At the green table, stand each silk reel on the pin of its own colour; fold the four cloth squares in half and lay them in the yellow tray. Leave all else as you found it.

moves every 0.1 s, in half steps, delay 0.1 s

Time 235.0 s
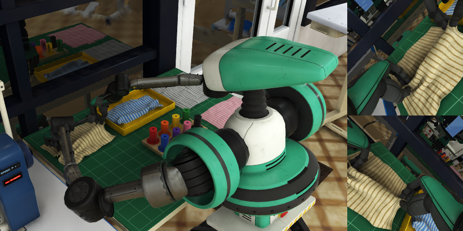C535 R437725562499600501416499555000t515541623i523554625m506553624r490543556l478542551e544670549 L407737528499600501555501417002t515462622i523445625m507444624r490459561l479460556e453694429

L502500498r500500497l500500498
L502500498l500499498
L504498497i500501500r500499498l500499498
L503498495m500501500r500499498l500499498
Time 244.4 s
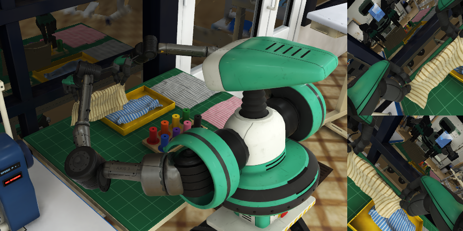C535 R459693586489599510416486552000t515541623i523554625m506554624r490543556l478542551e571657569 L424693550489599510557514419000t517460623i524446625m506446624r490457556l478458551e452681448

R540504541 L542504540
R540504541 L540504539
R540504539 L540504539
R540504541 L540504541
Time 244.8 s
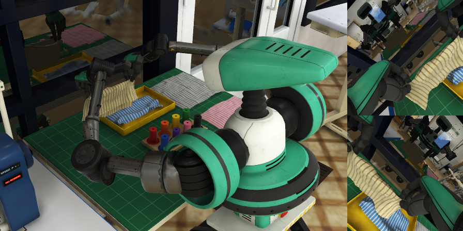C535 R467694595489599511416485551000t515541623i523554625m506554624r490543556l478542551e579658572 L433694559488599510557515419000t517460623i524446625m506446624r490457556l478458551e455681456

R540504541 L540504541
R540504541 L540504539502500502500
R540504541500500502500 L540504539
R540504539 L540504539
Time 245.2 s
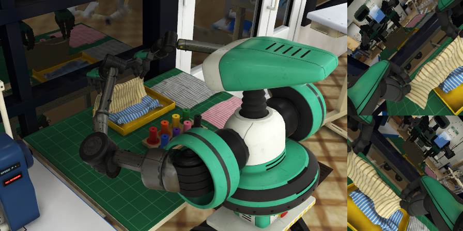C535 R476695603489599511416485551000t515541623i523554625m506554624r490543556l478542551e587660574 L441695568488599511557516419000t517460623i524446625m506446624r490457556l478458551e459681464

R538504537 L538504539e521490533
R536504535 L534504535e519488530
R531504530502500500500 L531502530
R526504526 L526502524
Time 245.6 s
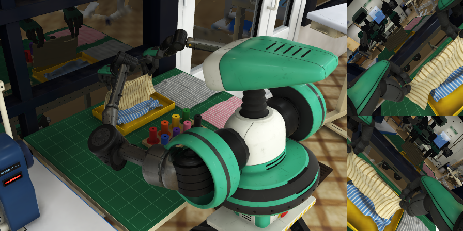C535 R483696611488599511416484551000t515541623i523554625m506554624r490543556l478542551e592661575 L448696575488599511557516420000t517460623i524446625m506446624r490457556l478458551e462679469

R521500521 L521502521
R516500516 L516502516502500502500
R514500512 L514500512
R509500509 L509500507
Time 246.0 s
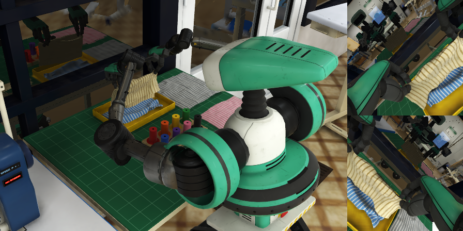C535 R488697615488599512416484551000t515541623i523554625m506553624r490543556l478542551e595661575 L453697580487598512557517420000t517460623i524446625m506446624r490457556l478458551e466679473

L505500503
hold
R500498500
hold
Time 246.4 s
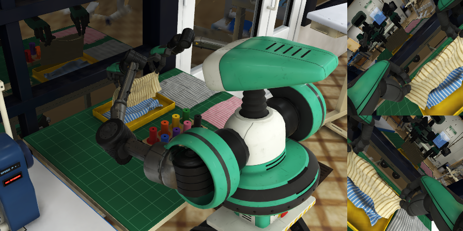C535 R489697617488599512416484551000t515541623i523554625m506553624r490543556l478542551e596661575 L454697581487598512557517420000t517460623i524446625m506446624r490457556l478458551e466679474

hold
hold
hold
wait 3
R504502497 L504500497
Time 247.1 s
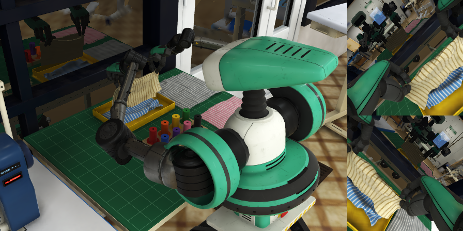C535 R489697617488599512416484551000t515541623i523554625m506553624r490543556l478542551e596661575 L454697581487598512557517420000t517460623i524446625m506446624r490457556l478458551e466679474

R507504493 L507502493498500500500
R511504490 L511504490
R514506486 L512506486
R518508483500500502500 L516508484500500498500
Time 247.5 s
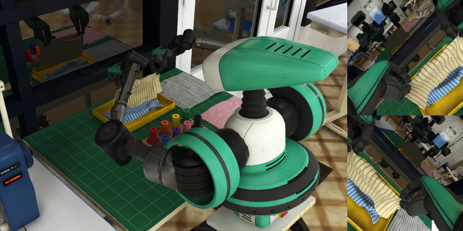C535 R490697615488599512416483551000t515541623i523554625m506554624r490543556l478542551e598662575 L456698580487598511557517419000t517460623i524446625m506446624r490457556l478458551e466679474

R519510481 L517510481
R519510481 L519508481
R519512481 L519510481
R518514483 L516514484
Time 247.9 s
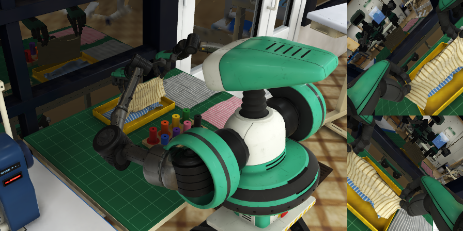C535 R495700611487598512416482551000t515541623i523554625m506553624r490543556l478542551e605663575 L460700575487599511557517419000t517460623i524446625m506446624r490457556l478458551e464683470

R514518486 L514518486
R509520491 L511520490
R506522497 L504520497
R497520505 L495520505
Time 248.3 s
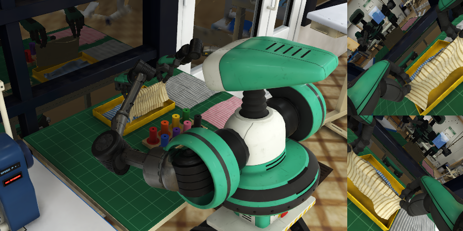C535 R497704609487598512416482551000t515541623i523554625m506553624r490543556l478542551e607664575 L462704573487599511557516419000t517460623i524446625m506446624r490457556l478458551e464685469

R489516510 L489518510
R484514515 L484514515
R482512517 L482512517
R480512517 L482512517
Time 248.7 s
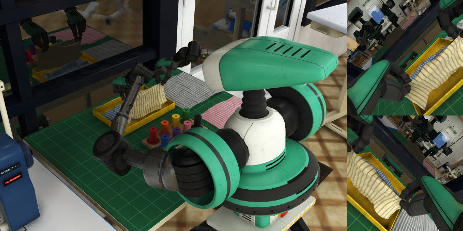C535 R494708611487598512416483551000t515541623i523554625m506553624r490543556l478542551e605665575 L460708576488599511557516419000t517460623i524446625m506446624r490457556l478458551e465686469

R482514517 L482512517500500500500
R484514515 L484512515
R488510512 L488510512
R491506509 L491508507
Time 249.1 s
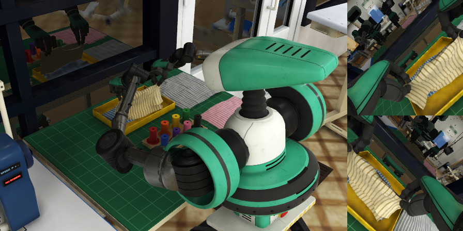C535 R491711615487598512416483551000t515541623i523554625m506553624r490543556l478542551e600667575 L456711579488599510557516419000t517460623i524446625m506446624r490457556l478458551e467686471

R493504507 L493504505
L496502503
hold
hold
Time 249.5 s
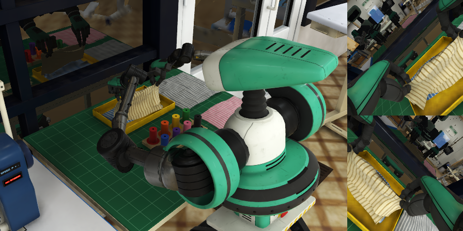C535 R489711616487598512416483551000t515541623i523554625m506553624r490543556l478542551e598667575 L455712580488599511557516419000t517460623i524446625m506446624r490457556l478458551e467686472

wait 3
R502502498 L500502500
R503504495 L502504500
R507506495 L502506500
R507508493 L502506498
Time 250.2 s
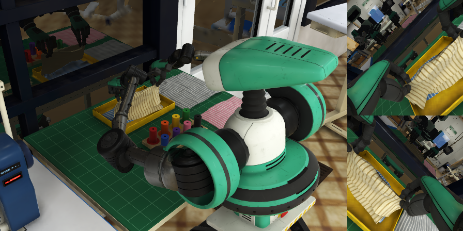C535 R490712616487598512416483551000t515541623i523554625m506553624r490543556l478542551e598667575 L455712580488599511557516419000t517460623i524446625m506446624r490457556l478458551e467686472

R507508493 L500506500e497498496
R509510493 L500508500e497498496
R507510495 L498508502502500500500
R503512495 L496510503
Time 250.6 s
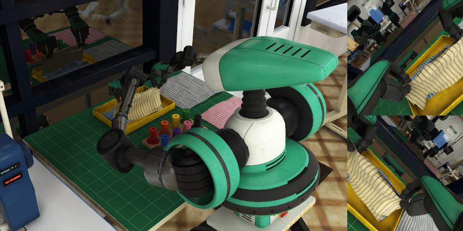C535 R491714614487598512416483551000t515541623i523554625m506553624r490543556l478542551e600668575 L455714581488599511557516419000t517460623i524446625m506446624r490457556l478458551e467686472

R502512498 L494508503
R500512500 L496506503
R500510500 L498504502
R500508500 L498502502
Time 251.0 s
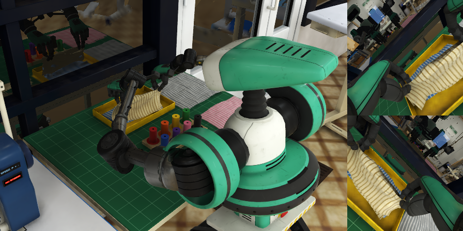C535 R492717614487598512416483551000t515541623i523554625m506553624r490543556l478542551e601669575 L454716581488599512557516419000t517460623i524446625m506446624r490457556l478458551e467687472

hold
hold
hold
hold
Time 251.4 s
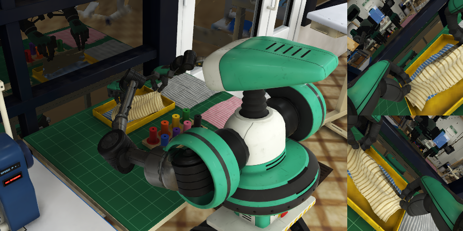C535 R492718614487598512416483551000t515541623i523554625m506553624r490543556l478542551e601669575 L454716582488599512557517419000t517460623i524446625m506446624r490457556l478458551e468687472

hold
R498502500 L498502500
R496504503 L496506503
R493508507 L493510505
R491510509 L491512509500500502500
R489512510 L489514510
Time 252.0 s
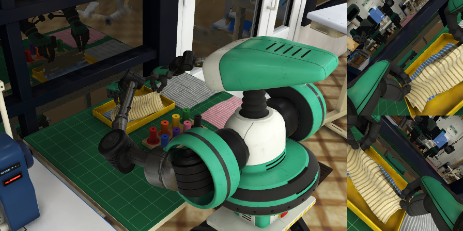C535 R490719615487598512416483551000t516541623i523554625m506553624r490543556l478542551e599670575 L452718582488599512557517419000t517460623i524446625m506446624r490457556l478458551e468687473

R489514510 L487516510
R487516510 L486518512
R487516510500500498500 L486518512
R487516510 L488518512
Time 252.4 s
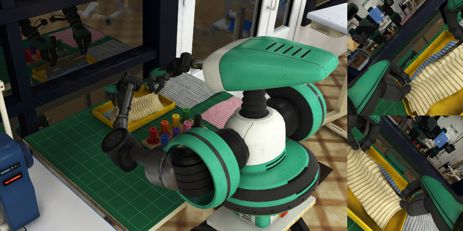C535 R487723618488599512416483551000t515541623i523554625m506553624r490543556l478542551e595671575 L449722585487599511557517419000t517460623i524446625m506446624r490457556l478458551e471687475

R490516512 L487518510
R491516509 L489518510
R493512507 L491516509
R493510505 L493514507500500500500
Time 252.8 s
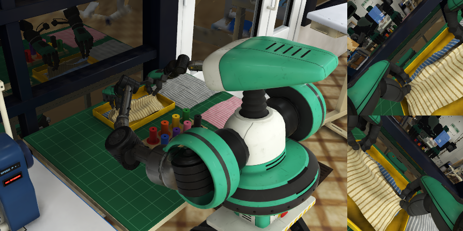C535 R485726620488599512416484551000t515541623i523554625m506553624r490543556l478542551e591673574 L447726588487599511557517419000t517460623i524446625m506446624r490457556l478458551e473687477

R495508507 L495510505
R495508505 L495508505
R495508505 L493510505
R494510503 L495510505
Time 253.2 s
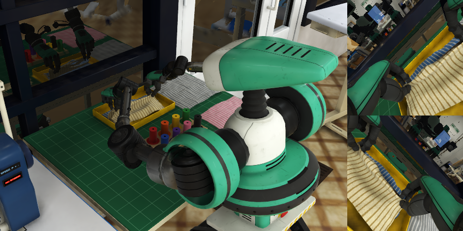C535 R484728621488599512416484551000t515541623i523554625m506553624r490543556l478542551e590673574 L446729589487599511557517419000t517460623i524446625m506446624r490457556l478458551e474687478

R497510505 L495510505
R497510505 L497510505
R497508505498500500500 L494510503498500498500
R497508505 L494510503
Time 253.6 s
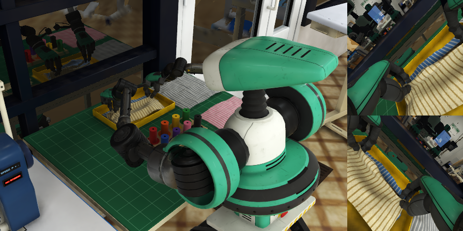C535 R483731622488599511416484551000t516541623i523554625m506553624r490543556l478542551e587675574 L444731590488599510557516419000t517460623i524446625m506446624r490457556l478458551e476686481

R494508503500500498500 L497508505
R496508503 L497510505
R496506503 L496508503e503490506
R498504502
